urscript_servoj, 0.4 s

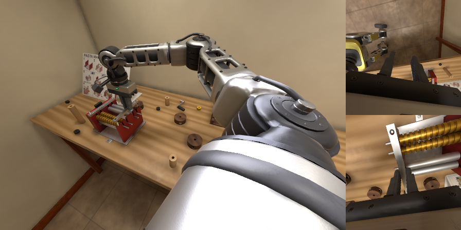R joints 98 47 -101 85 -84 86 112, 506 -270 1002, 0 0 -100, 97 25 0, 13. L joints 138 47 -98 98 -53 111 136, 360 215 1267, 0 0 -100, 98 -17 0, 37. Torso joints 447. Base. Head -52 42. Camera 91 -66 1326, 45 -59 -67, -79 -61 0
servoj([1.7189, 0.8250, -1.7583, 1.4841, -1.4637, 1.5008, 1.9608]) # right
rq_move(225) # right
servoj([2.4067, 0.8151, -1.7171, 1.7107, -0.9231, 1.9401, 2.3729]) # left
rq_move(170) # left
set_torso([0.447])
set_base([0.000, 0.000, 0.0000])
set_head([-0.9148, 0.7344])

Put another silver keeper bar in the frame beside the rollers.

servoj([1.7150, 0.8302, -1.7596, 1.4935, -1.4678, 1.4959, 1.9660]) # right
rq_move(255) # right
set_base([0.000, 0.000, -0.0003])
set_head([-0.9134, 0.7345])
